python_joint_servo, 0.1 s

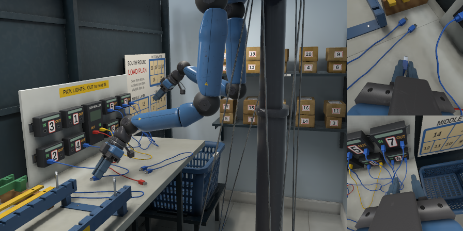R joints 18 -9 124 13 -72 -17, 505 -303 248, 70 0 -71, -1 -100 0, 34. L joints 4 -3 83 -35 -56 62, 495 351 44, 40 50 -77, 79 -62 0, 15. Torso joints 826. Base. Camera -189 1410 495, 33 -93 -19, -94 -33 -3
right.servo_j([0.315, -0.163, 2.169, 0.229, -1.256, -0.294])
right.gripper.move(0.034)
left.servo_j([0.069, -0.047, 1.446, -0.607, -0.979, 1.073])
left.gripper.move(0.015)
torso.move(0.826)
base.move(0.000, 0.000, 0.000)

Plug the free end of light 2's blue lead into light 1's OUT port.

left.servo_j([0.056, -0.087, 1.629, -0.529, -1.060, 0.908])
left.gripper.move(0.000)
